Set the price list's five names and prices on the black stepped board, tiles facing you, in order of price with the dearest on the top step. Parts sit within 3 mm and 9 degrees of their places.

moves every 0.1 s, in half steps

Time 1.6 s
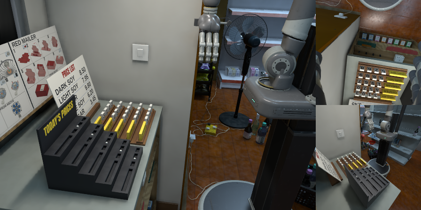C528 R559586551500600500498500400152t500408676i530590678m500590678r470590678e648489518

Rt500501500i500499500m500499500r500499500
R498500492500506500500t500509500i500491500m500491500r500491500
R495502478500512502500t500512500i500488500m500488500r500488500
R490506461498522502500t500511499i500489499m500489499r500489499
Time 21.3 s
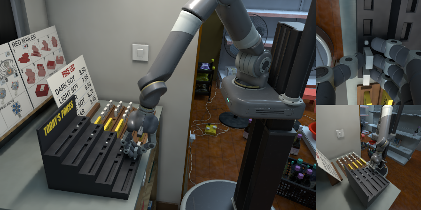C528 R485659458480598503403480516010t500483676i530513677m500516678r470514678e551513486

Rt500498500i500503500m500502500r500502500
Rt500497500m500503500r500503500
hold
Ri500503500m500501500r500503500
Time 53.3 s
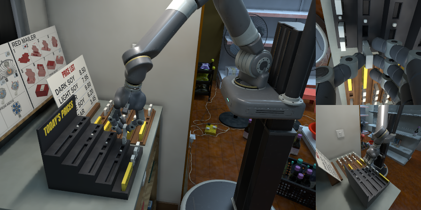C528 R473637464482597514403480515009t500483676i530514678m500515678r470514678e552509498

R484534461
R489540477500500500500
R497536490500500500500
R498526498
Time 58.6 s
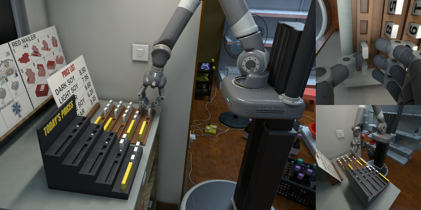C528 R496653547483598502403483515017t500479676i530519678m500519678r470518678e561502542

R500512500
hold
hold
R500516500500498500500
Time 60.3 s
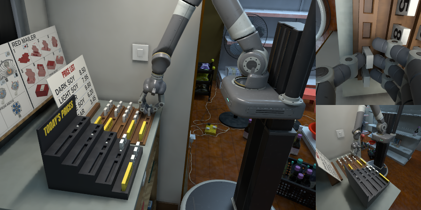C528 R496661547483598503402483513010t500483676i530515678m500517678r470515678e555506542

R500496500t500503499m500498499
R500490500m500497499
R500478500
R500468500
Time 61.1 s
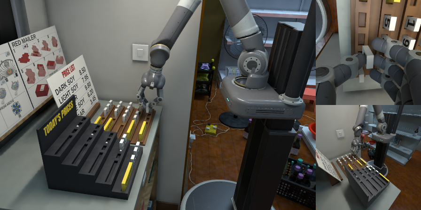C528 R493649537483598503402482513009t500484676i530514678m500517678r470514678e562501537

R477466411502502500500
R473470402504502500500e500494454
R473472400e496498454
R471474398504500500500e493500452
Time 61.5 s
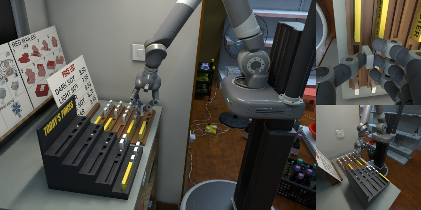C528 R488642516482598506403482514009t500484676i530514678m500517678r470514678e562499526

R473476396504502500500
R473480396504502500500
R471482396504500500500
R471484396504500500500
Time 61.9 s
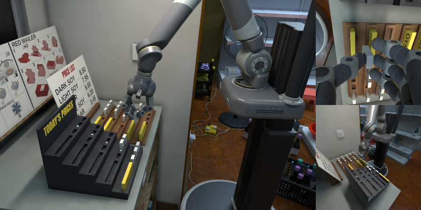C528 R481638492483598510403481514009t500484676i530514678m500517678r470514678e559501515

R471488396504502500500
R471492396504502500500
R471496396504500502500
R471500396502500502500
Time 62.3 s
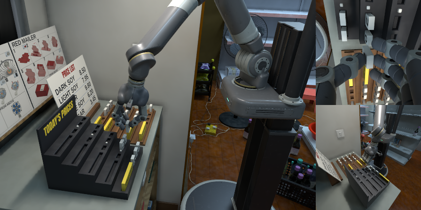C528 R475636469482598513403481514009t500484676i530514678m500517678r470514678e553506503

R473506400502502502500
R475514411502502500500
R478524425502500500500
R483534441
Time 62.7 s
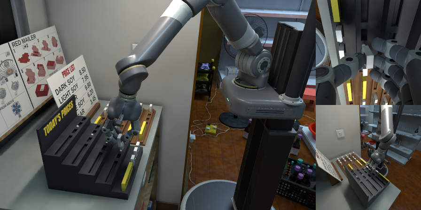C528 R470640450483597515403481515009t500484676i530514678m500517678r470514678e546515492

R490534463
R497528486
R500518498
R500508502
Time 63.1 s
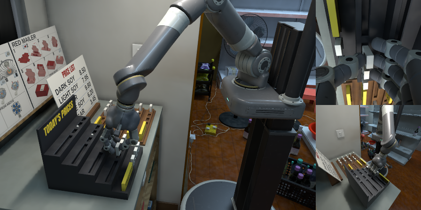C528 R469646447482597515403480515009t500484676i530514678m500517678r470514678e543520487

hold
hold
hold
R502508500502500504500
R502516500
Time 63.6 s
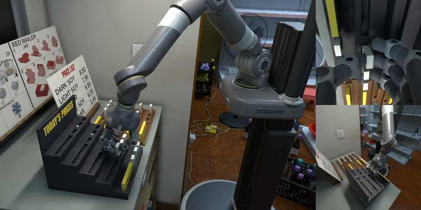C528 R469646447482597515403480515009t500484676i530514678m500517678r470514678e543520487

R502514498500498504500
R500510500
R500512506488500501500
R501518512476500503500
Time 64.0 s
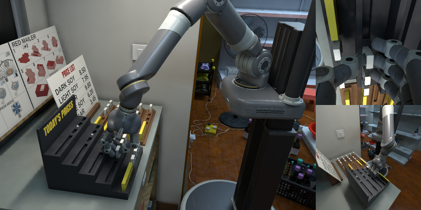C528 R469650447479597512404478515009t500484676i530514678m500517678r470514678e542520488

R499510512482500503500e494488540
R500502506
R500500500
hold
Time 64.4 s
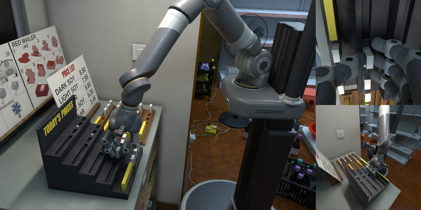C528 R469652448478597504404478517009t500484676i530514678m500517678r470514678e542519493

hold
hold
hold
hold
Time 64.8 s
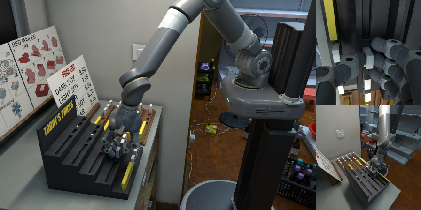C528 R469651448478597504404478517009t500484676i530514678m500517678r470514678e542519493

Rt500501500
R500500500m500499500
Rt500499500i500501500m500501500r500501500
Rt500498500i500503500m500503500r500503500
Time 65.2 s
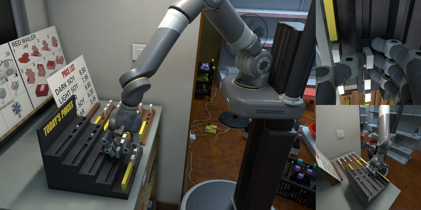C528 R469651448478597504404478517010t500484676i530514678m500517678r470514678e542519493

Rt500496500i500504500m500504500r500504500
hold
Ri500503500m500500499r500503500
Rt500498500m500499500
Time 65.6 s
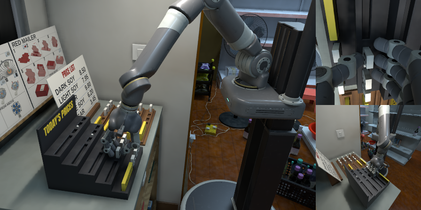C528 R469651448478597504404478517017t500480676i530518678m500520678r470518678e542519493

R500498500
R500488500
R500476504
R499468522
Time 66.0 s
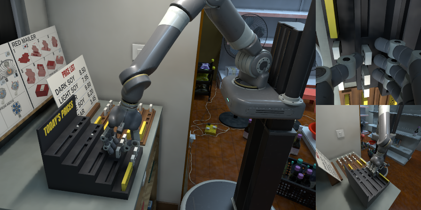C528 R469648449478597504404478517017t500479676i530519678m500519678r470519678e543517493

R494464542
R481464559
R472468573498500498500
R466476582
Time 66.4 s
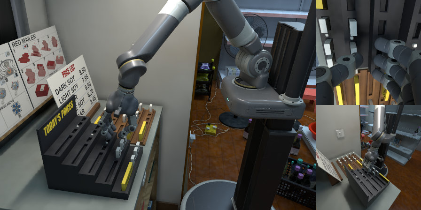C528 R465641461478598504404478517017t500479676i530519678m500519678r470519678e545513502

R459480590500498498500
R453486592500498496500
R449494593
R447506593500500498500
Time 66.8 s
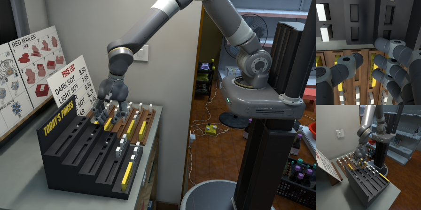C528 R454638483481598503403480516017t500479676i530519678m500519678r470519678e542513513

R447514589500500498500
R446524583
R446530577500500498500e462538544
R452536568e462542542
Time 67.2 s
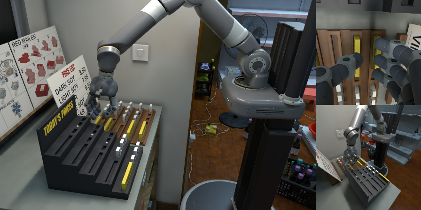C528 R442644502483598503403482516017t500479676i530519678m500519678r470519678e534520522

R457538560500498500500e466542530
R465538546
R474536533
R485530517
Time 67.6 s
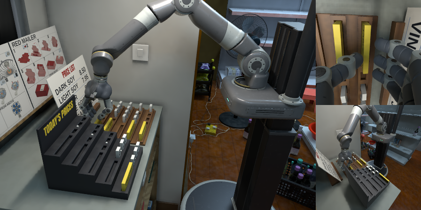C528 R435653511483599503403483515017t500479676i530519678m500519678r470519678e527529528

R496522504
hold
hold
R500498500
hold
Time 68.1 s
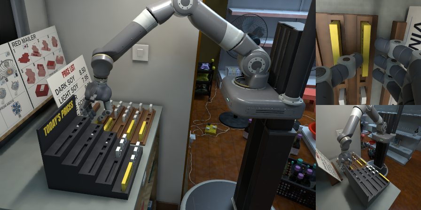C528 R435654511483598503403482515017t500479676i530519678m500519678r470519678e526531528

R500504500
R500518500
R500530500498500500500
R498530500
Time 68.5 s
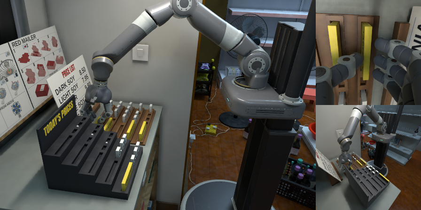C528 R435657511483598503403482515017t500479676i530519678m500519678r470519678e525532528

R500524500
hold
hold
hold
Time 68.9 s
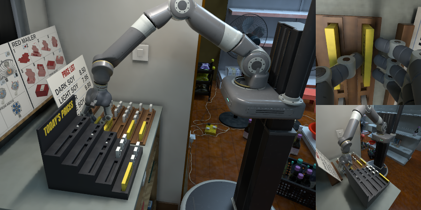C528 R435661511483598502403482515017t500479676i530519678m500519678r470519678e524534528

hold
Rt500505500i500495500m500495500r500496500
R500500500
Rt500502500i500499500m500499500r500499500
Rt500503499i500499500m500498499r500499500
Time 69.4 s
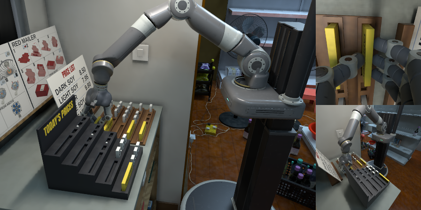C528 R435661511483598502403482515011t500482676i530515678m500516678r470516678e524534528

Rt500504498i500499499
R500494500i500498499m500497499r500498499
R500484500
R500470500t500503499
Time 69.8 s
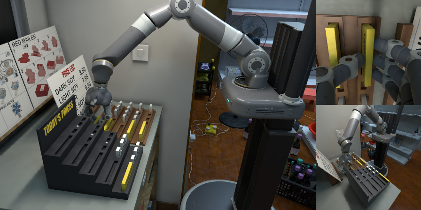C528 R435660511483598502403482515009t500483675i530515678m500515678r470516678e525533528

R502458498
R509444486r500499500
R515432473
R522426457502500498500
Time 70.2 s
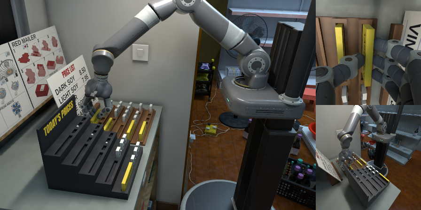C528 R436650509482598502403482515009t500483675i530515678m500515678r470516678e529526526

R527424447
R529428437
R532438428502500500500
R533452416504500500500
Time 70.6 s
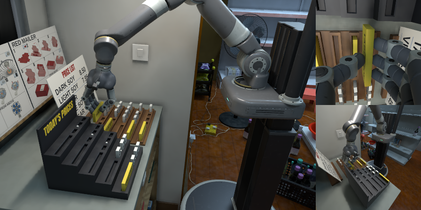C528 R443632494482598503403482515009t500483675i530515678m500515678r470516678e538517519

R533468408
R533484402502500498500e510494458
R533494398502500500500e506500454
R533504398504500500500e505506448
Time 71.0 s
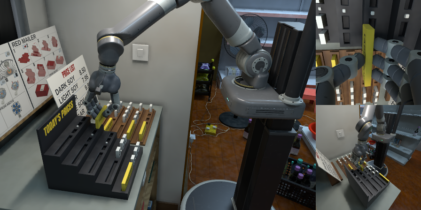C528 R450628473482598505403482515009t500483675i530515678m500515678r470516678e541515509

R534512396
R531518398502500500500
R529522401
R529526403502500500500
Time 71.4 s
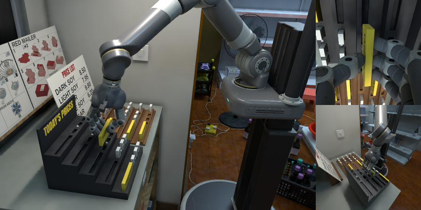C528 R457631450482598508403481514009t500483675i530515678m500515678r470516678e541518496

R529530407
R526532419502500502500
R526534433
R521536447
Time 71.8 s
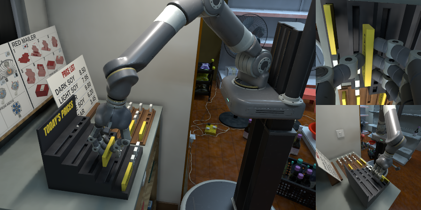C528 R464638431482598510403480514009t500483675i530515678m500515678r470516678e540525484

R516536463
R509532482
R502522498
R500512502
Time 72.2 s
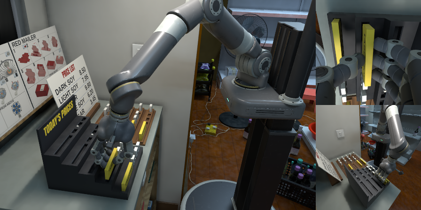C528 R466646426482598509403480514009t500483675i530515678m500515678r470516678e539528480

hold
hold
hold
hold
hold
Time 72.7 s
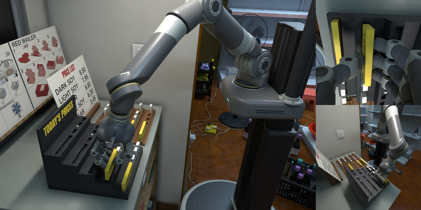C528 R466646426482598509403480514009t500483675i530515678m500515678r470516678e539528480

R500508502
R500516502502502500500
R500514498
R500508494
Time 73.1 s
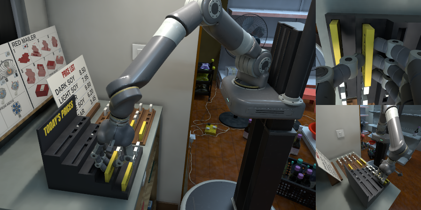C528 R466649426482598510403480515009t500483675i530515678m500515678r470516678e538530479

R500512502492500502500
R499518510486500503500
R500512508490500501500
hold
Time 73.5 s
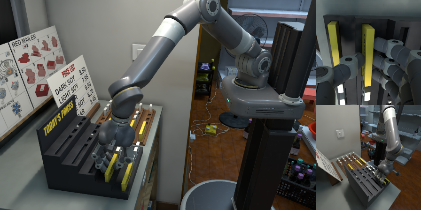C528 R465651427480598504403480516009t500483675i530515678m500515678r470516678e537529482

hold
Rt500502499i500499500r500498499
Rt500501500i500499500m500499500r500499500
Rt500499500i500501500m500501500r500501500
Rt500498500i500502500m500502500r500503500
Rt500498500i500503500m500503500
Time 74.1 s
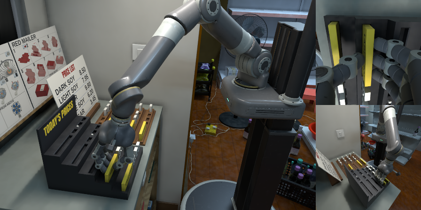C528 R466651427481598504403480516011t500482676i530516678m500516678r470517678e537529483

Rt500498500i500502500m500502500
R500498500
R500490500m500501500
R502480504t500499500i500501500e501488514
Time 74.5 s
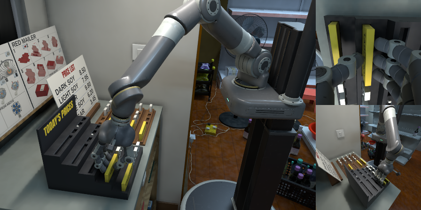C528 R465651427481598504403480516015t500480676i530518678m500518678r470519678e538528483

R507478522t500499500e505478524
R510480547
R513484565
R512488579
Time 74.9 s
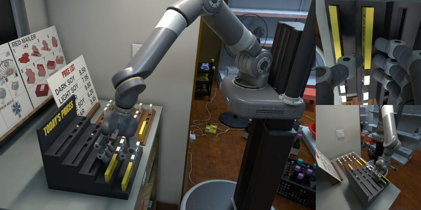C528 R467646436480598504403480516016t500479676i530519678m500519678r470519678e540522489

R513492589
R515494597
R517498603500500498500
R514500607
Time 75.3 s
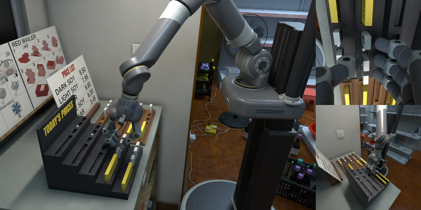C528 R471645457480598503403480516016t500479676i530519678m500519678r470519678e544513501

R512502609500498498500
R512502607
R512504607500500498500
R514506607
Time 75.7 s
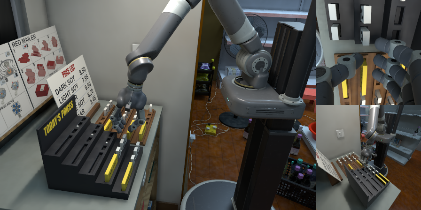C528 R473646481481598503403481515016t500479676i530519678m500519678r470519678e548508513

R512508609500500498500e513488559
R512508607e511492559
R512510605500500498500
R513512599
